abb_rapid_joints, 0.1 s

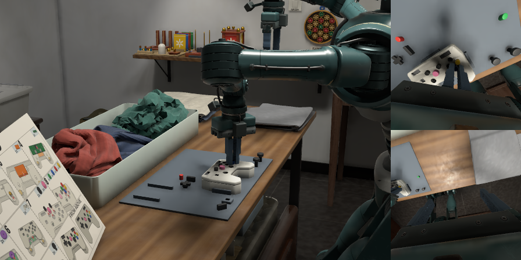R joints 122 60 -98 114 -67 102 -125, 377 -261 1129, 0 0 -100, 0 -100 0, 110. L joints 94 31 -112 113 85 -71 37, 386 97 882, 1 0 -100, -70 -71 0, 9. Torso joints 402. Base. Camera -34 1413 1381, 36 -89 -29, -93 -37 -1
T_ROB_R: MoveAbsJ [122.2,60.4,-97.6,113.9,-67.0,102.2,-125.1], vmax, fine, tool0;
T_ROB_R: g_MoveTo 110.0;
T_ROB_L: MoveAbsJ [94.2,31.2,-111.7,112.7,85.5,-70.7,37.0], vmax, fine, tool0;
T_ROB_L: g_MoveTo 9.0;
Set_torso [402.4];
Set_base [0.0,0.0,0.0];

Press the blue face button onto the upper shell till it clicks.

T_ROB_R: MoveAbsJ [122.5,60.4,-97.5,113.9,-66.8,102.4,-125.0], vmax, fine, tool0;
T_ROB_L: MoveAbsJ [94.7,31.4,-111.1,113.2,86.2,-71.3,37.1], vmax, fine, tool0;
T_ROB_L: g_MoveTo 0.4;
Set_torso [401.5];
Set_base [0.1,-0.1,0.0];
